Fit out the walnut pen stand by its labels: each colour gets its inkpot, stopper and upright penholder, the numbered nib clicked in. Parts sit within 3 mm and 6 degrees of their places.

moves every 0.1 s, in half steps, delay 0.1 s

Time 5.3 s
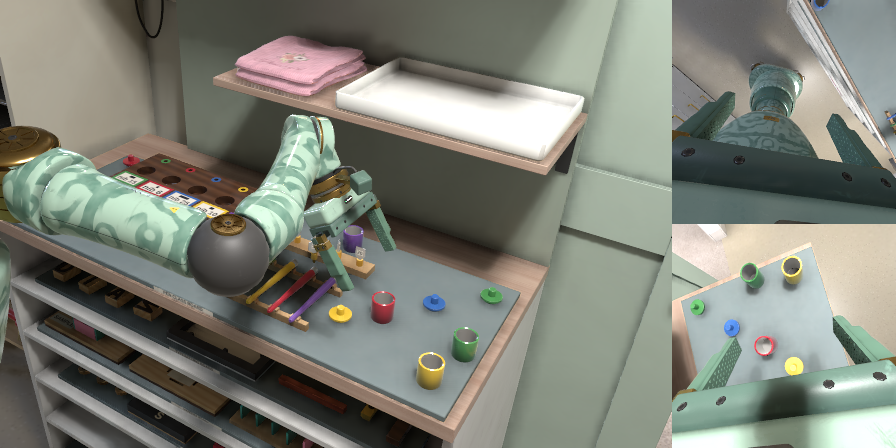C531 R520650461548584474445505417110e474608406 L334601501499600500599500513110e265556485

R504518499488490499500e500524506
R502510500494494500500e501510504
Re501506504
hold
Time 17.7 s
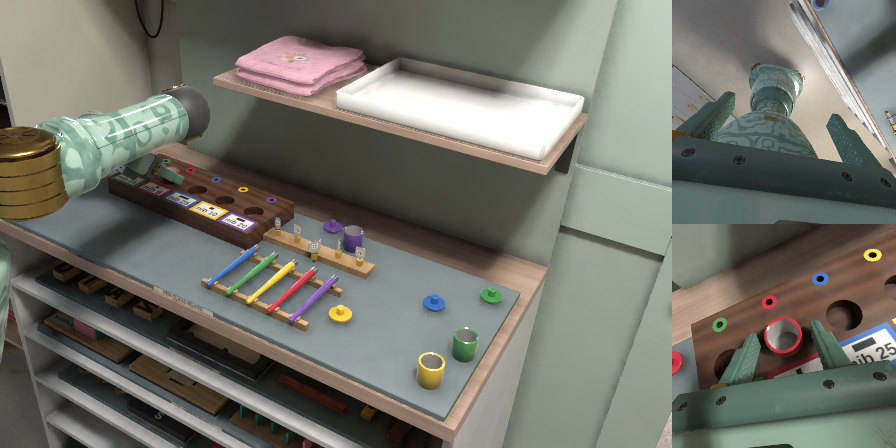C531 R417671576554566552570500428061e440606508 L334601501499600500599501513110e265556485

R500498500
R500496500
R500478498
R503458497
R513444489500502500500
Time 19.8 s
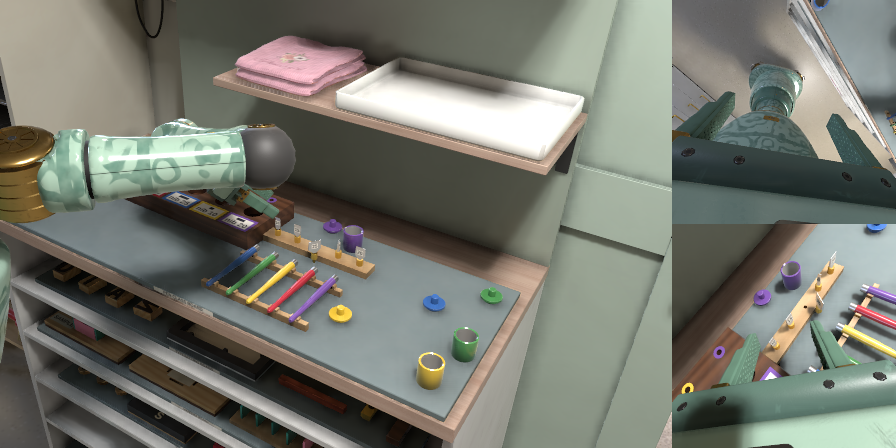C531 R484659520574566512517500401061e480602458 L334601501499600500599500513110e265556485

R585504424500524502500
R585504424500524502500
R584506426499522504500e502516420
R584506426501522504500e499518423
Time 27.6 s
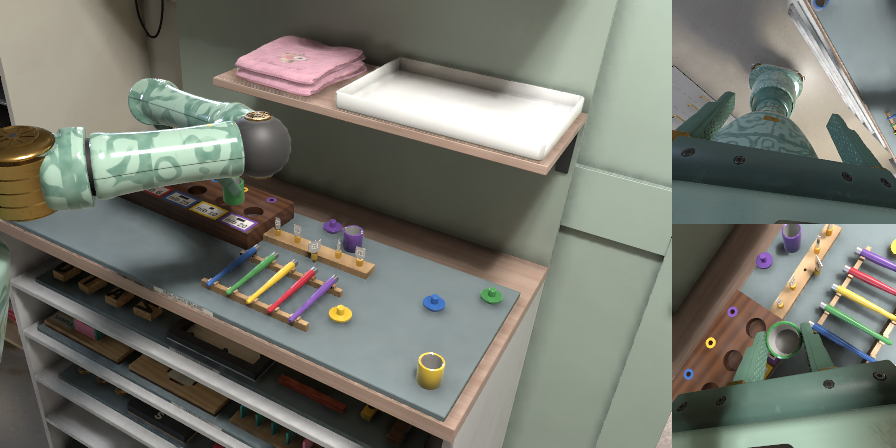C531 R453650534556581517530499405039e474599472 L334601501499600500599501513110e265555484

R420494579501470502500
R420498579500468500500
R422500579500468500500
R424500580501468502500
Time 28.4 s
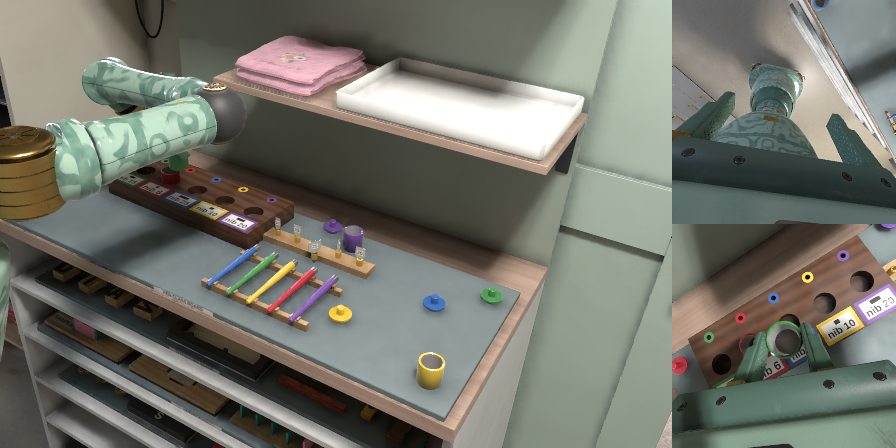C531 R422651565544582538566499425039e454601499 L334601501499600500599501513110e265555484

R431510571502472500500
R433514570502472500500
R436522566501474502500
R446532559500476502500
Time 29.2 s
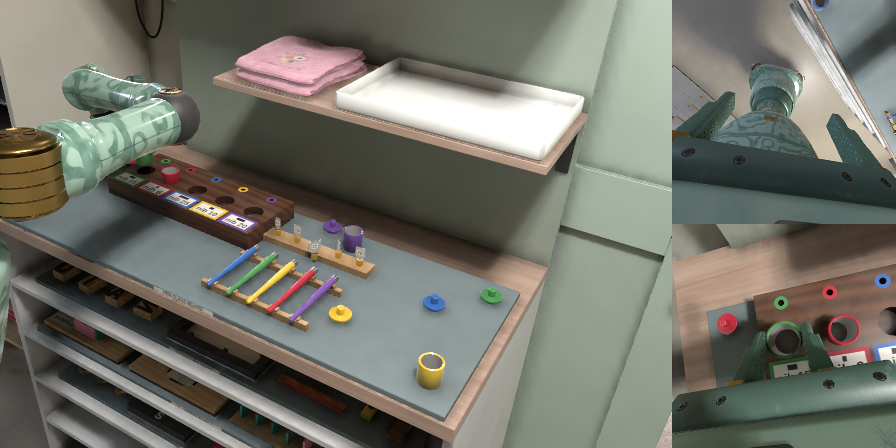C531 R401662587530582549585500448039e435609510 L334601501499600500599501513110e265556484

R502506500
hold
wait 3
R502498499
hold
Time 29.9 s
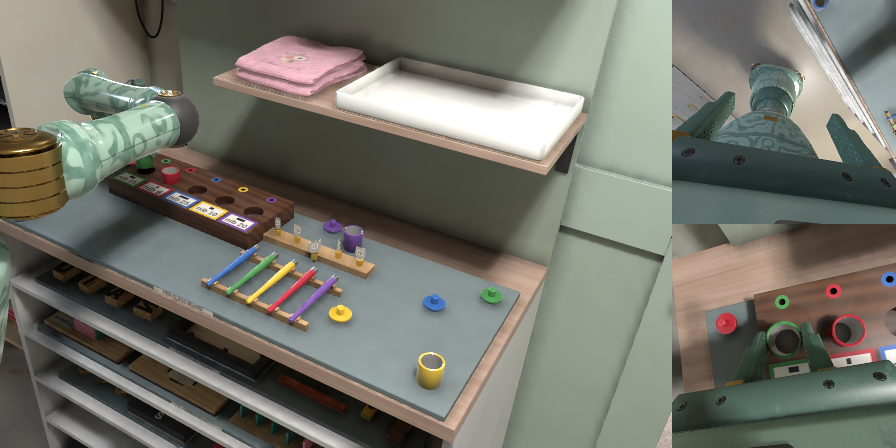C531 R401663587530582549586500448039e435609510 L334601501499600500599501513110e265556484

hold
hold
R500506498
R500514498
R500518498
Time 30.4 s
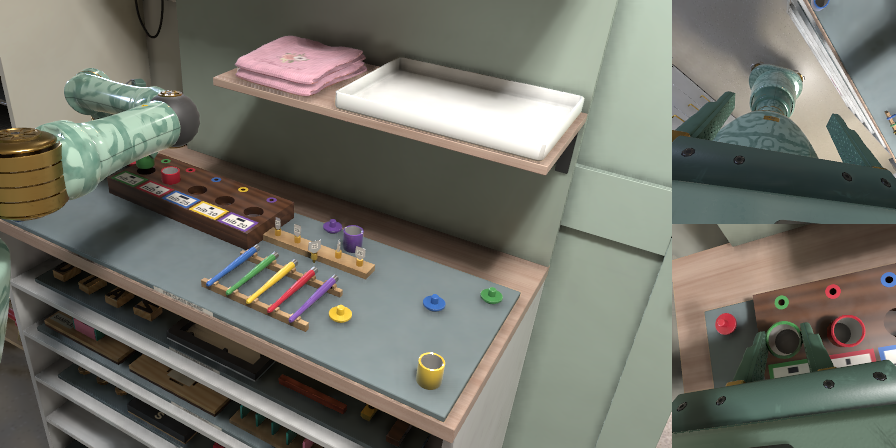C531 R401664587530582549585500448039e435610510 L334601501499600500599501513110e265556484

R500516500
R498514500
R499510498
R500506498
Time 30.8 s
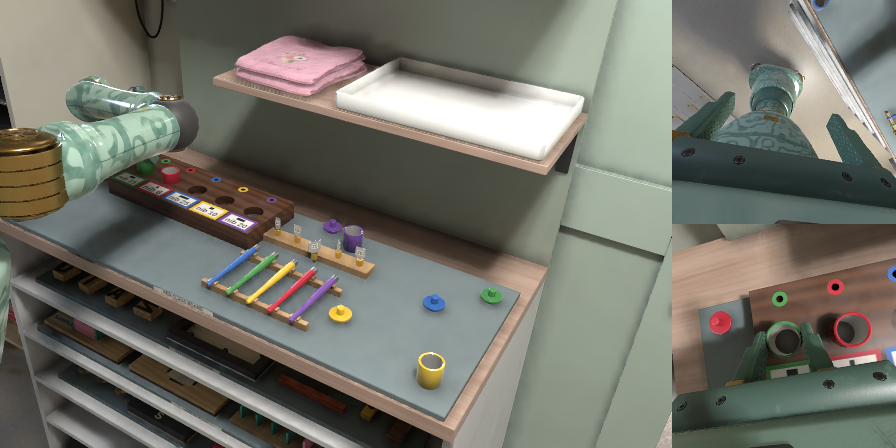C531 R401668587530582549585500448039e434612510 L334601501499600500599501513110e265556484

hold
R500498500
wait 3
R499498498
hold
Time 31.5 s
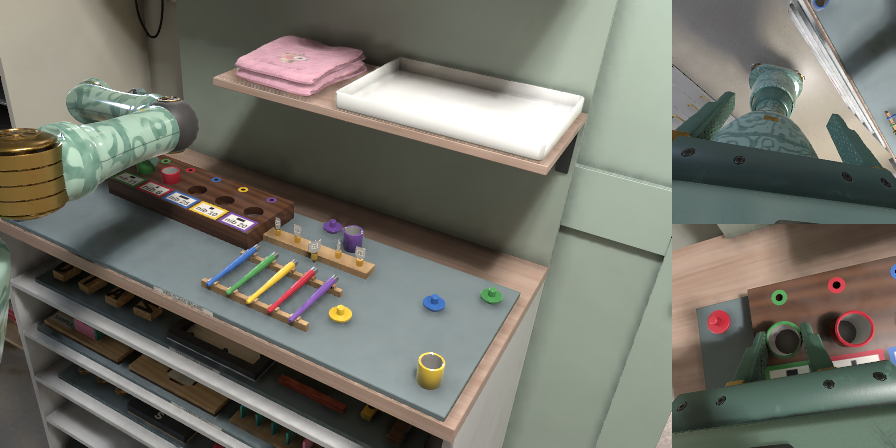C531 R401668587530582549585500448039e434612510 L334601501499600500599501513110e265556484

hold
hold
R500506500
R498512500
R499512498
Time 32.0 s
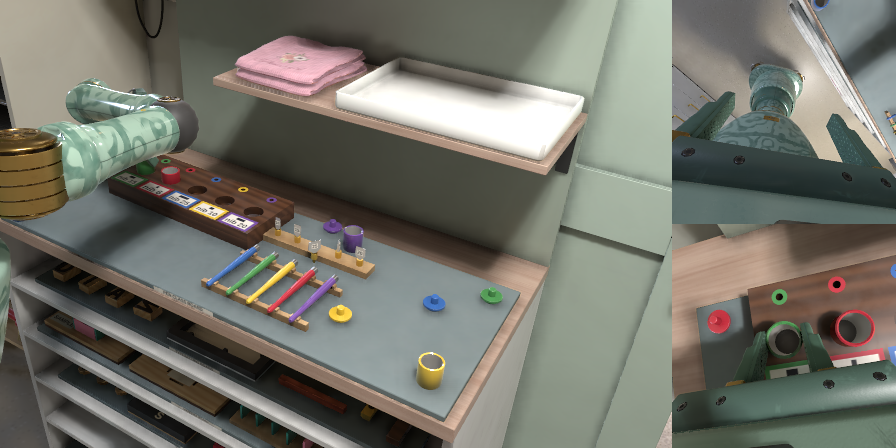C531 R401669587530582549585500448039e434613510 L334601501499600500599501513110e265556484

R500508498
R500504498
hold
hold
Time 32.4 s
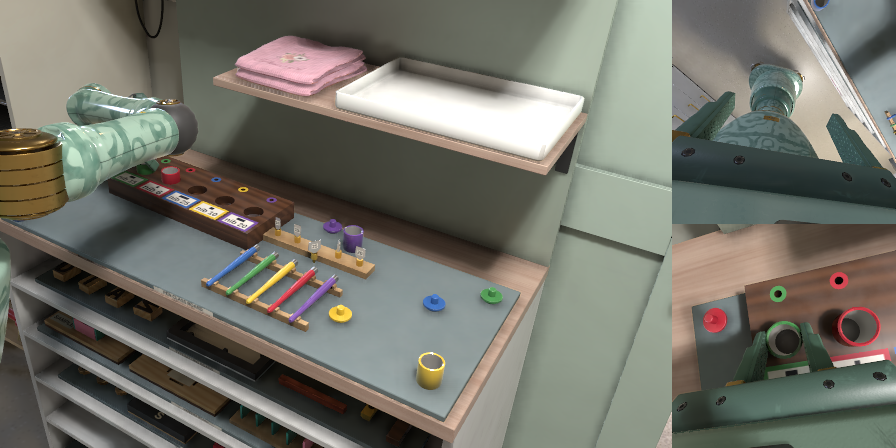C531 R401671587530582549585500448039e434613510 L334601501499600500599501513110e265556484

R500500500500500500521
hold
hold
hold
hold
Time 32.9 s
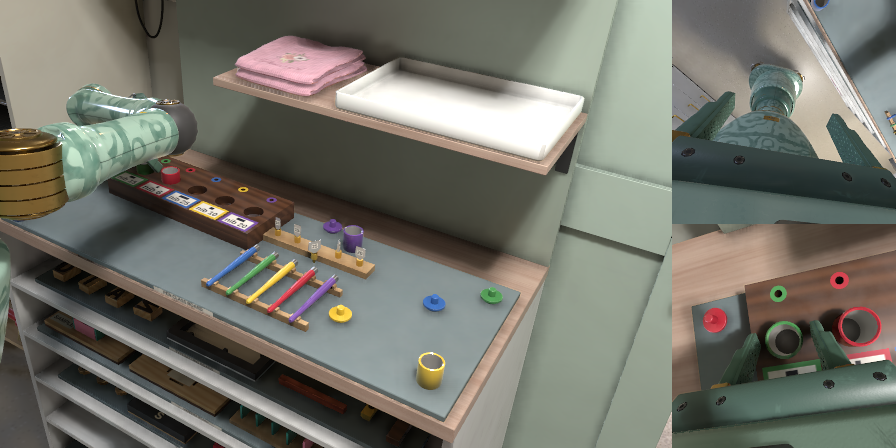C531 R401671587530582549585500448060e434613510 L334601501499600500599501513110e265556484

hold
R497488497
R494468492
R476458480502500499500
R451466459505500497500
R428480441507498496500
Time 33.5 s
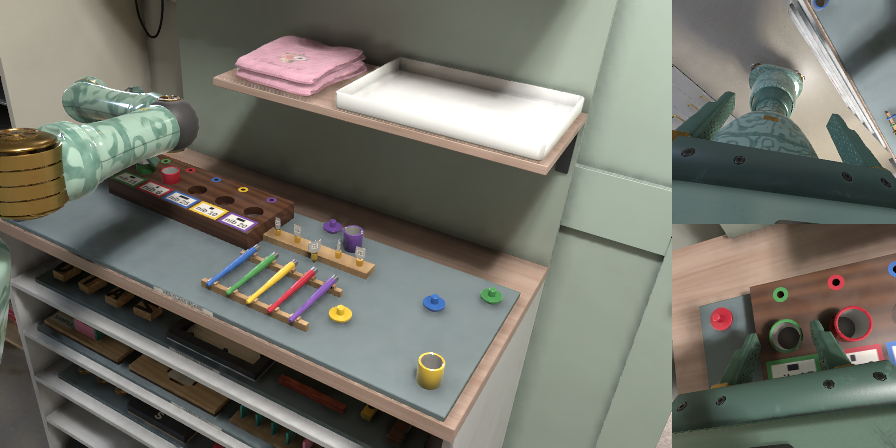C531 R397665584530581550585500448060e434611510 L334601501499600500599501513110e265556484

R418488434507496496500e472490512
R416494433507494496500
R411498434510492494500
R411500436510490494500
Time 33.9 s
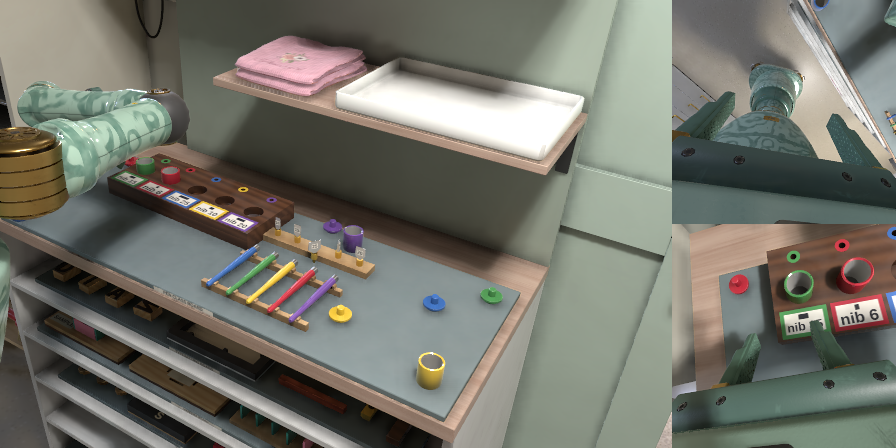C531 R380663571531577555587500451060e427610513 L334601501499600500599501513110e265556484

R408500438507488496500
R408502440507486496500
R407504442509482496500
R411504445509482496500
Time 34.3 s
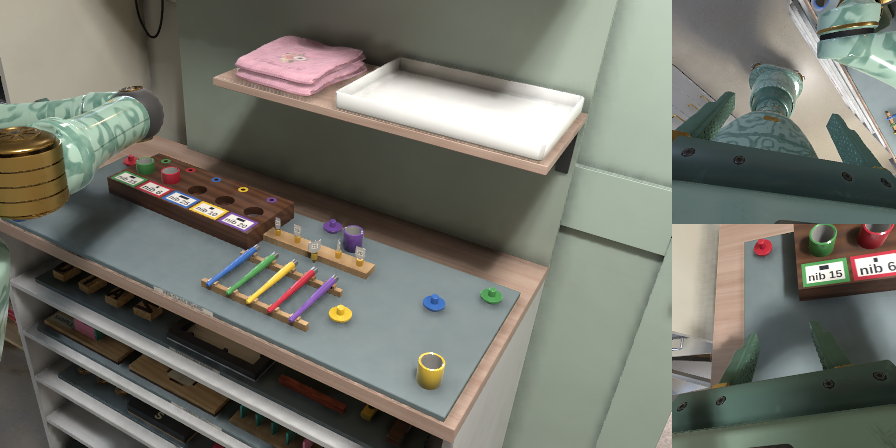C531 R358663557527571564592500461060e413610516 L334601501499600500599501513110e265556484

R421506451509482498500
R437506464506486500500
R459510475502490499500
R477508486502494499500
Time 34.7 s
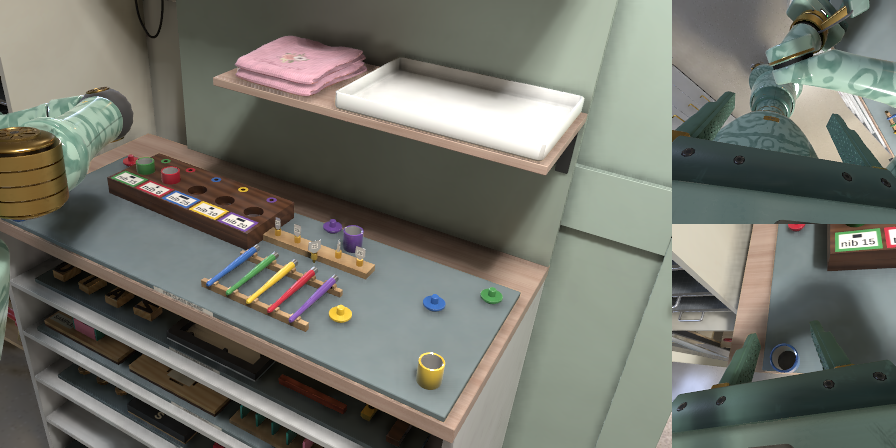C531 R345665549522568570596500470060e402612516 L334601501499600500599501513110e265556484

R491504494
hold
hold
hold
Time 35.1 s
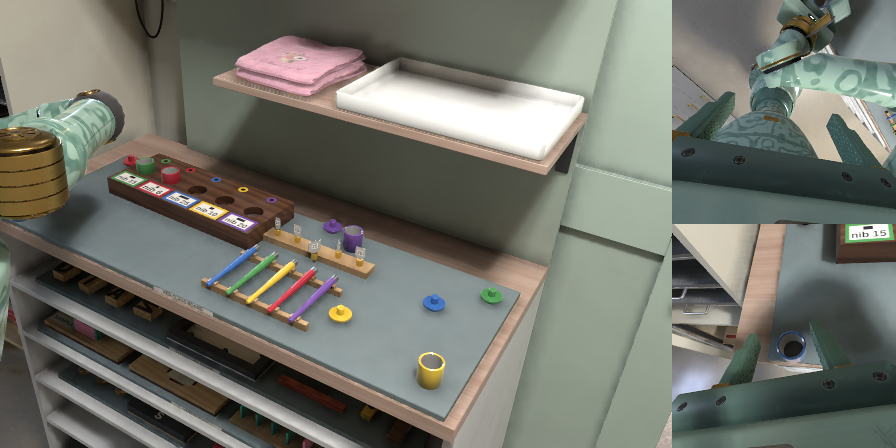C531 R343666548521567571596499472060e401613516 L334601501499600500599501513110e265556484

R502514499
R504528499
R506536500
R504536501
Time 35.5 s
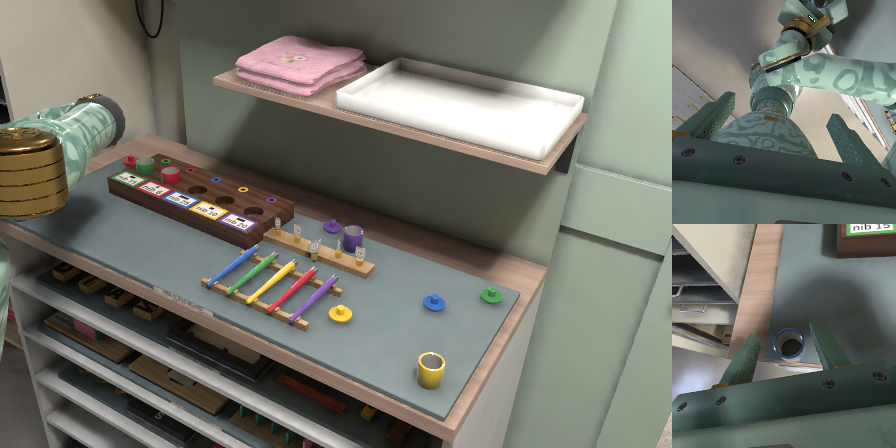C531 R344671548521567571596499472060e402616516 L334601501499600500599501513110e265556484

R500530498
R500524498
R500512498
R500504500
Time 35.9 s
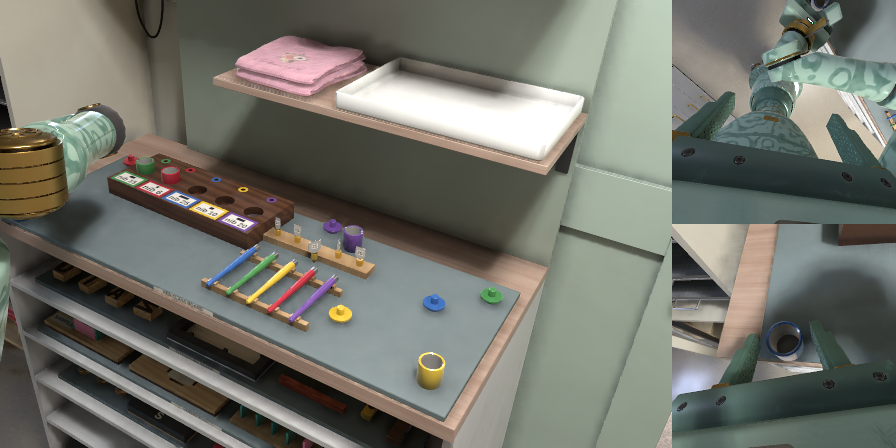C531 R344676548521567571596499472060e401619515 L334601501499600500599501513110e265556484

hold
hold
R499498498500500500460
R500498498500500500460
R500498498500500500460
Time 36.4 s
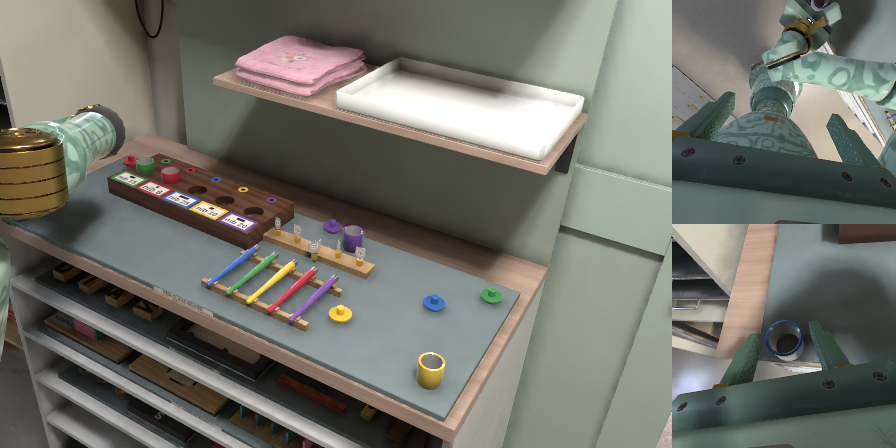C531 R344676548521567571596499472039e401619515 L334601501499600500599501513110e265556484

R500500500500500500490
R500500500500500500490
R500500498500500500490
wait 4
R512482501
R528464503502500500500
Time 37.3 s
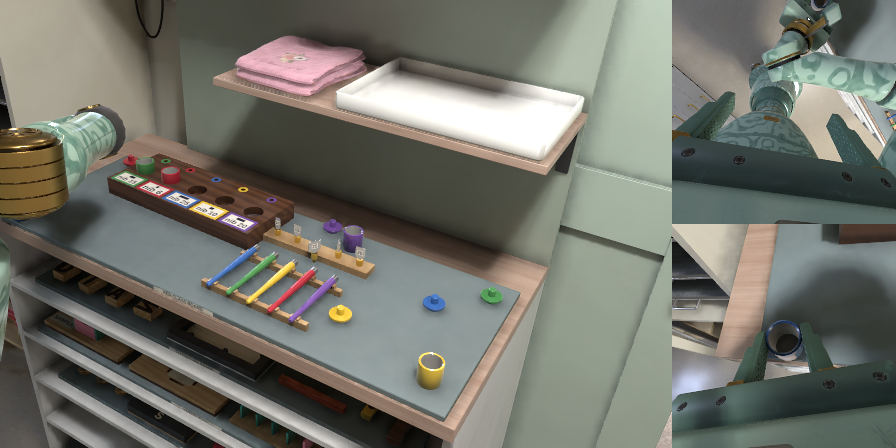C531 R345675548521567571596499472039e402618515 L334601501499600500599500513110e265556484

R552458507504502499500
R575464506507504498500
R593468509509506498500
R600470511509506498500
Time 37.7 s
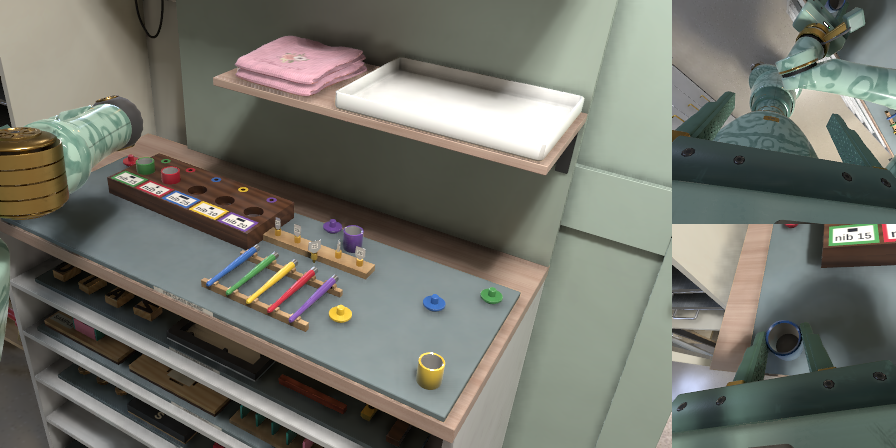C531 R357668549522565573596500471039e416613515 L334601501500600500599500513110e265556484

R606472512509504496500
R608474515507504496500
R607478517505504497500
R607480519
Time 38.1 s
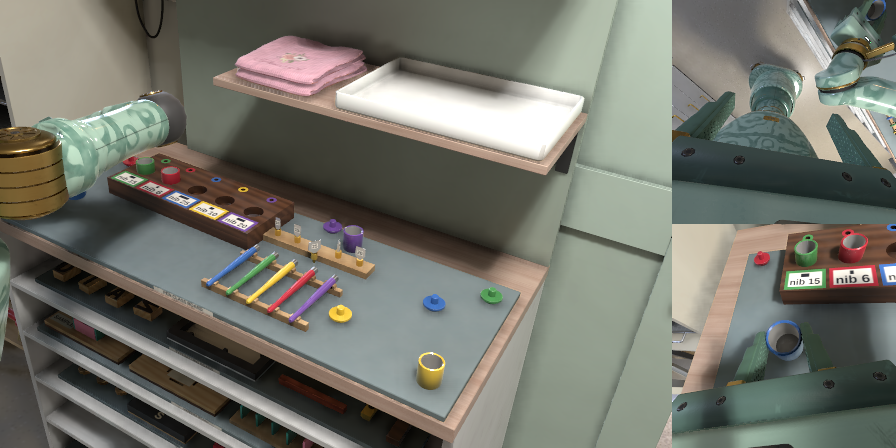C531 R382662553526560576595500468039e437609509 L334601501500600500599500513110e265556484

R606484520
R605488524e591474440
R604492528496498501500
R602496530493498502500
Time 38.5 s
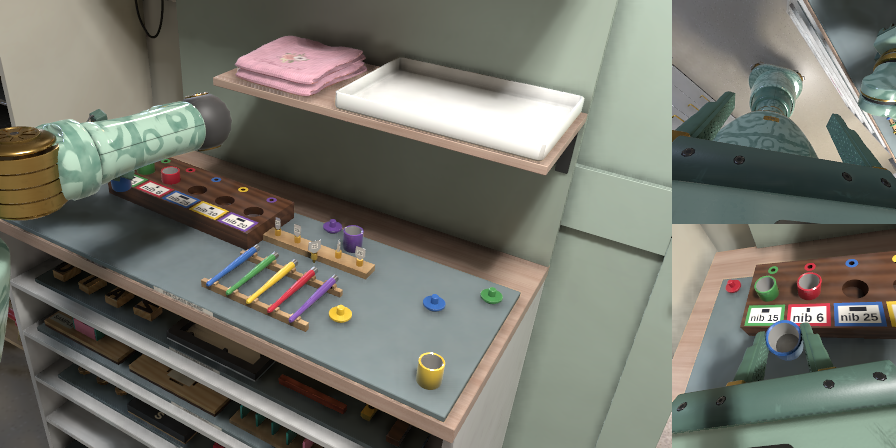C531 R405659558525560576595500469039e456604497 L334601501500600500599500513110e265556484

R600500529491496502500
R594502528491496502500
R586504526493496502500
R575508523496496501500
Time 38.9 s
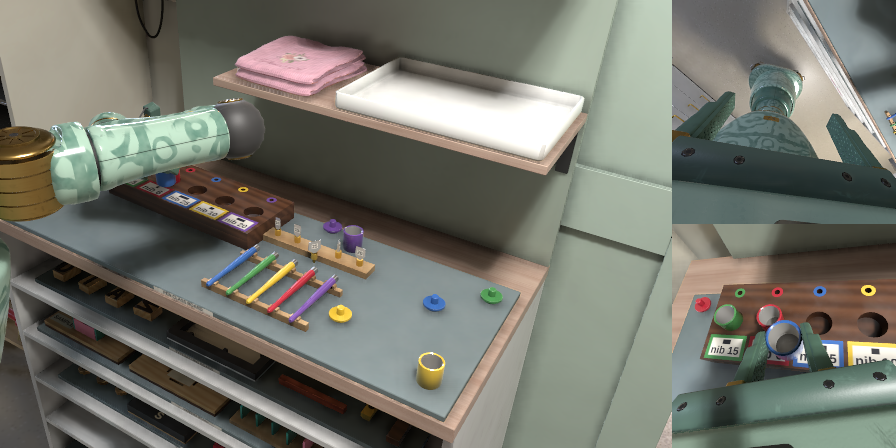C531 R425660564522565573596500471039e468602483 L334601501499600500599500513110e265556484

R553510518496498501500
R532512510
R516508504
hold
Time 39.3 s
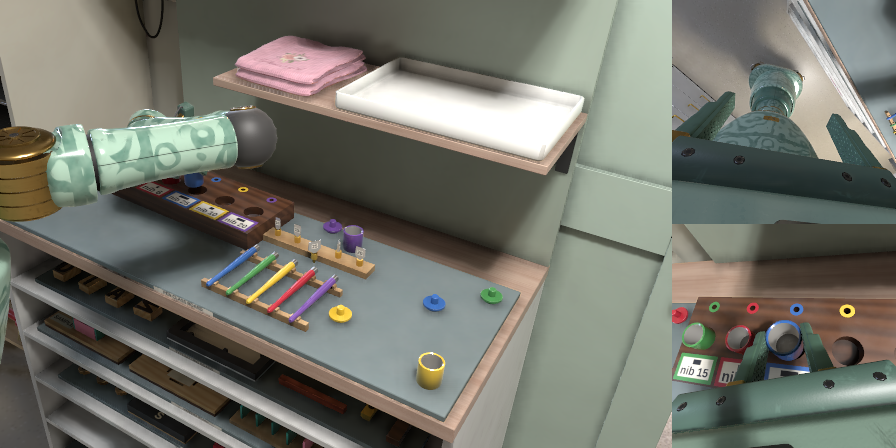C531 R433662567521567572596500472039e470603480 L334601501499600500599501513110e265556484

hold
hold
R498508500
R498516501500498500500
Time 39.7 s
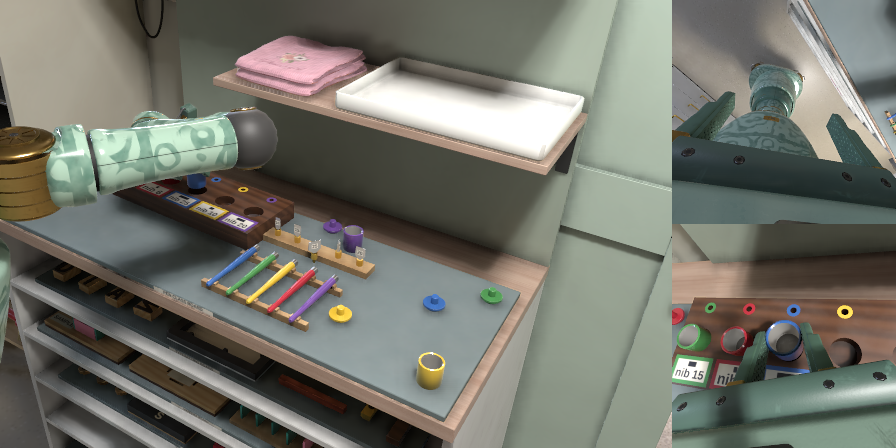C531 R433663567521567572596500472039e470603480 L334601501499600500599501513110e265556484

R500518500
R500516500
R499514498
R499512498
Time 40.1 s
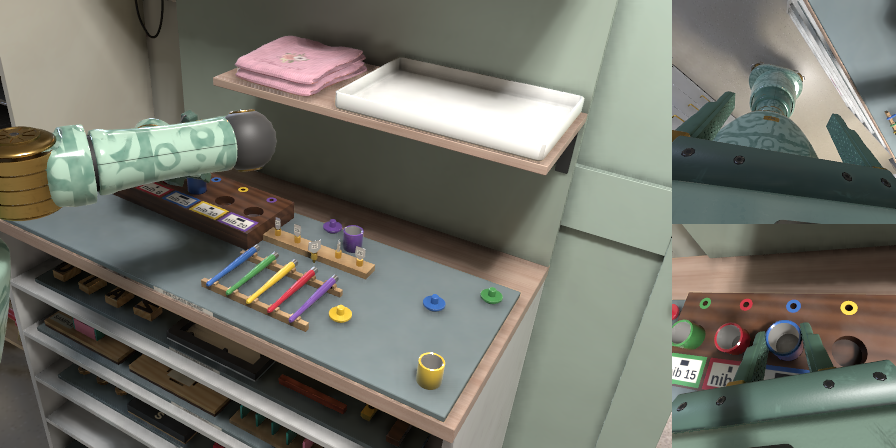C531 R433667567520567572596500473039e470604480 L334601501499600500599501513110e265556484

hold
hold
hold
R498506500
R498512500
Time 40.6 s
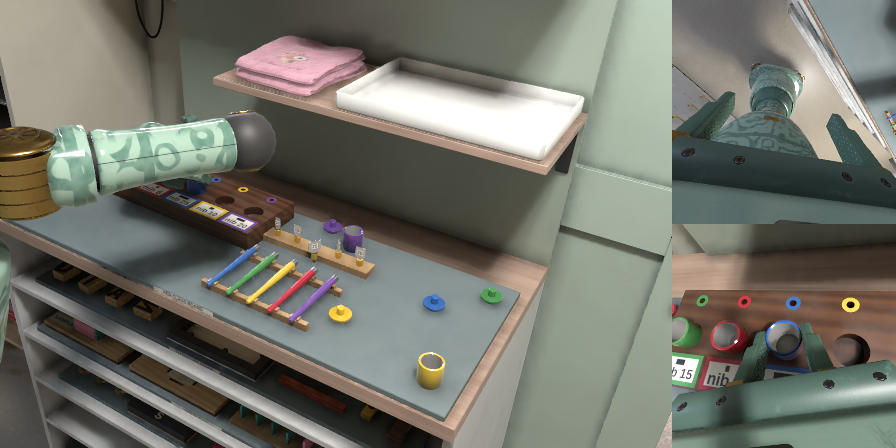C531 R433668567520567572596500473039e469605481 L334601501499600500599501513110e265556484

R500512498
R500508498
R500504498
hold
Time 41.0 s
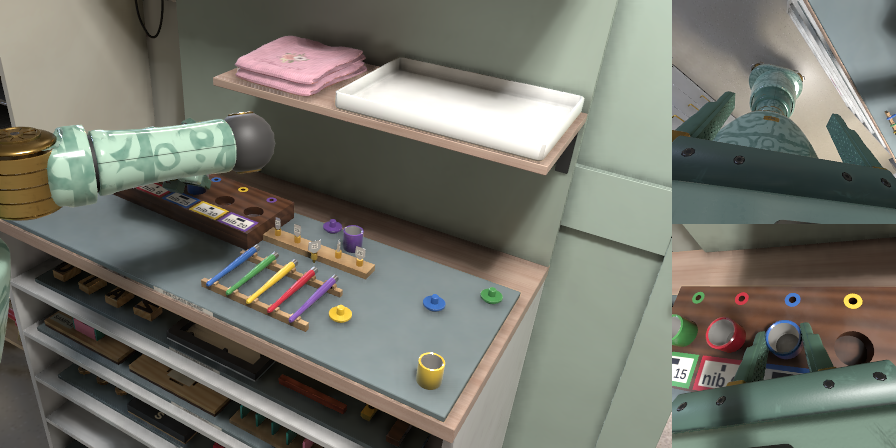C531 R433670567520567572596500473039e469605481 L334601501499600500599501513110e265556484

hold
R498502500500500500522
hold
R500500500
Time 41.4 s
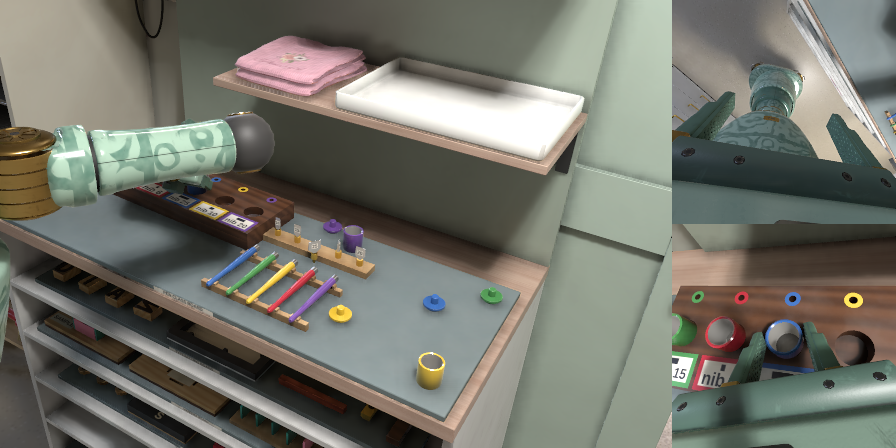C531 R433671567520567572596500473061e469606481 L334601501499600500599501513110e265556484

hold
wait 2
R500496498
R500478498
R503456495500502500500
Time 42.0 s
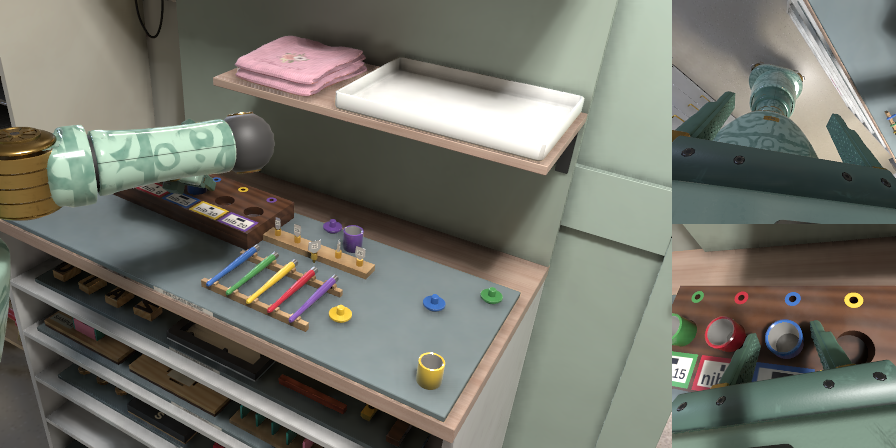C531 R433669567520566572596500473061e469605481 L334601501499600500599501513110e265556484

R515442483500510500500e513478481
R531442469502516499500e518482469
R548462450507526498500e522490460
R562484435507534498500
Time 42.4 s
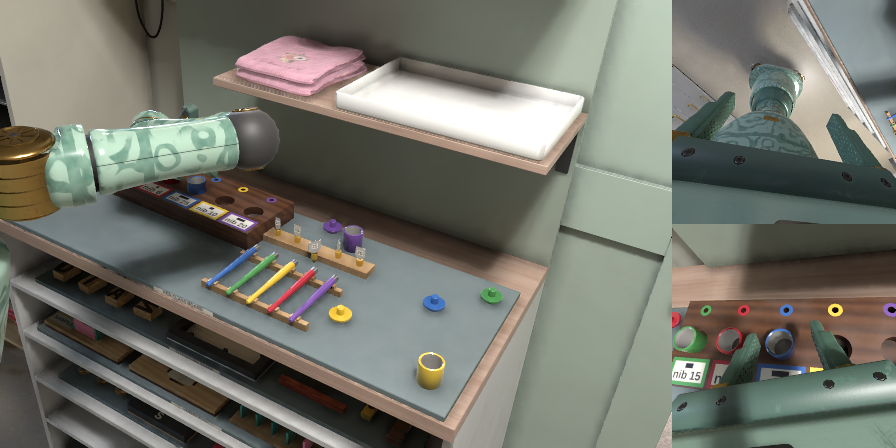C531 R438659562527566571594500465061e473602474 L334601501499600500599500513110e265556484

R570496427507538496500
R570500425507540496500
R571502423507540496500
R571502423505540495500
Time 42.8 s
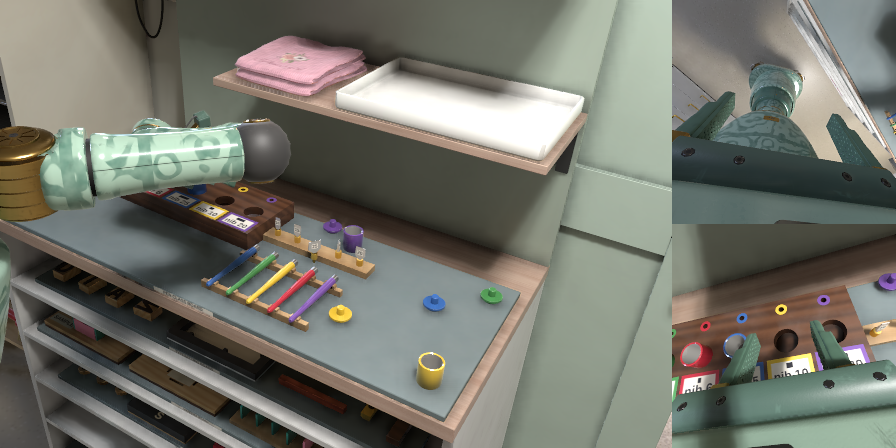C531 R452658547547561564581500441061e477603464 L334601501499600500599500513110e265556484

R571502423506540493500
R569502422506538493500
R569502421503538495500
R569500421503540495500
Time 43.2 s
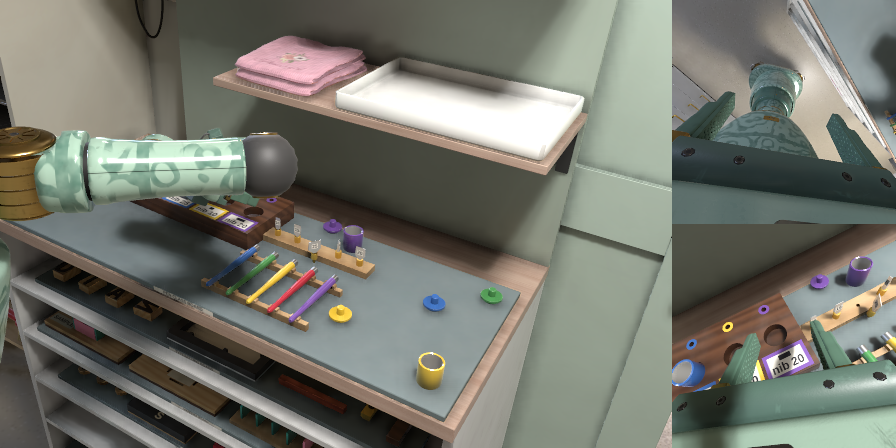C531 R466658530565557551561500421061e480603455 L334601501499600500599500513110e265556484

R569502421503540495500
R569502421501540494500
R569502421501540494500
R568502420501540494500e504502460
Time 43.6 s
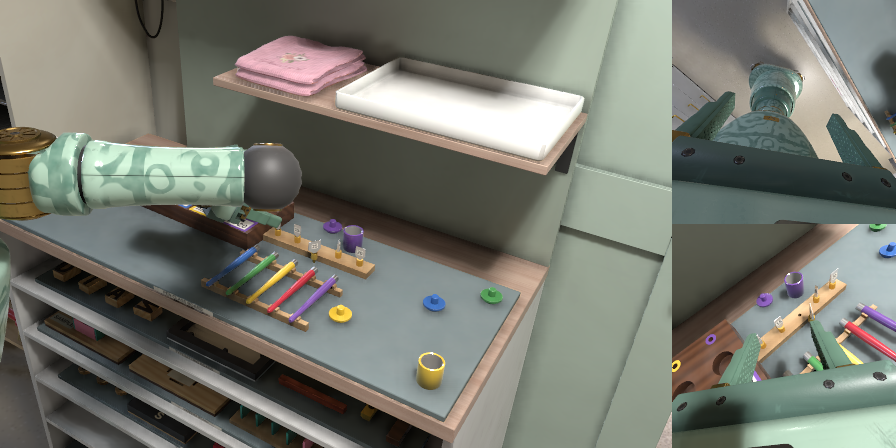C531 R483659512580553529533500406061e482602445 L334601501499600500599500513110e265556484

R568504420501540494500e504502458
R567504422499540496500e503502455
R565502421499540496500
R563502421499540498500
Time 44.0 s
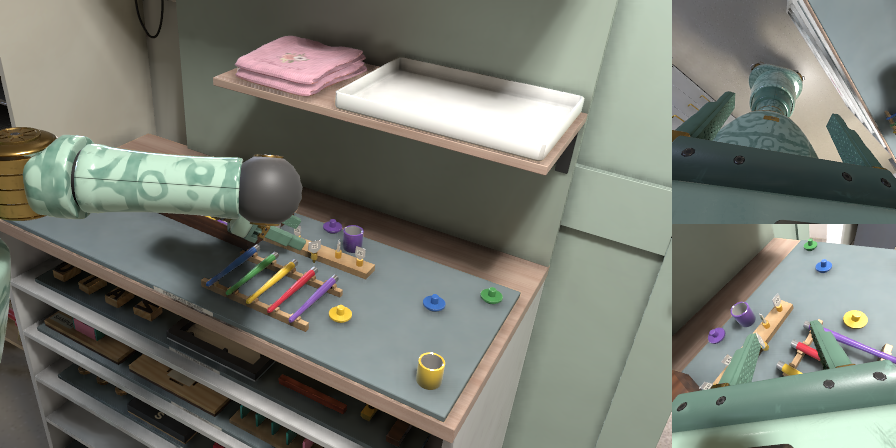C531 R495659497586550507509500400061e482602436 L334601501499600500599501513110e265556484

R563504423500540498500
R563504423500540500500
R560504424500540500500e496502466
R560502426500538502500e494506466
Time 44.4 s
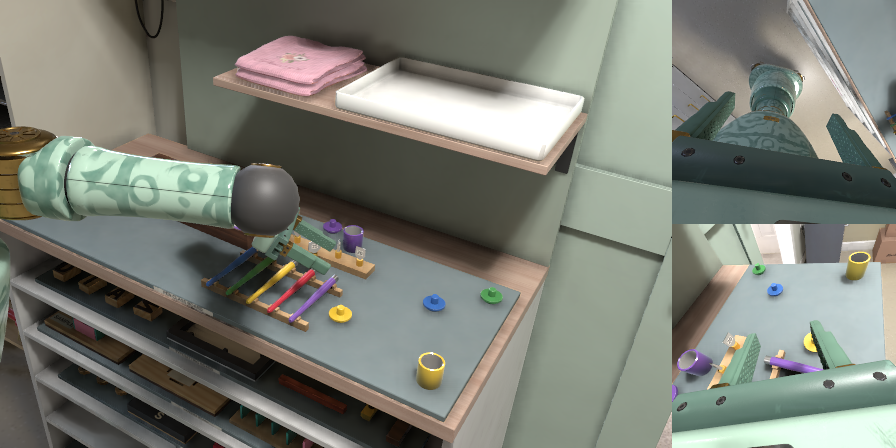C531 R508660480585550482479500402061e481602428 L334601501499600500599501513110e265555484

R559504428500538502500e495502470
R557504428500538502500e496498476
R557504430501540502500e496502483
R555506429501540502500e497504487
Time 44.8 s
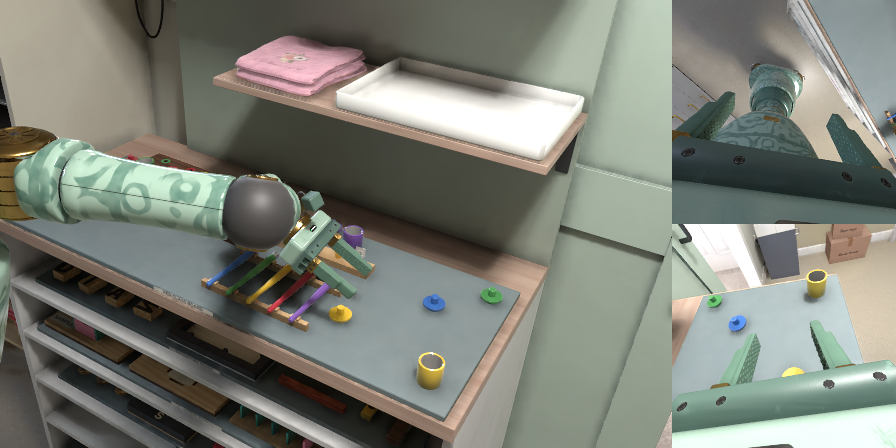C531 R522661463574551456449499414061e480602422 L334601501499600500599500513110e265556484

R555506427501538502500e497502487
R555504429502538500500e499502496
R554506431502538500500e499506498
R554506433501536502500e502508509
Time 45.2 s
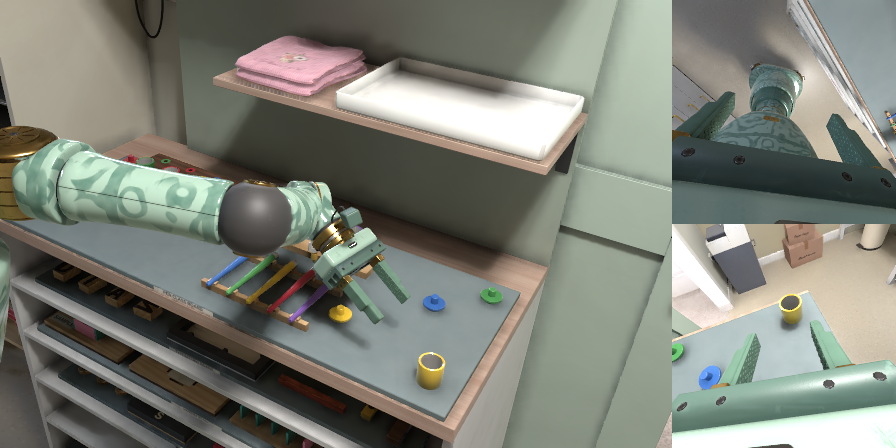C531 R534663448558553438427500432061e480603421 L334601501499600500599500513110e265556484

R549506438501534502500e503506513
R542506447502530500500e504508517
R530508462502522500500
R520506476500512500500
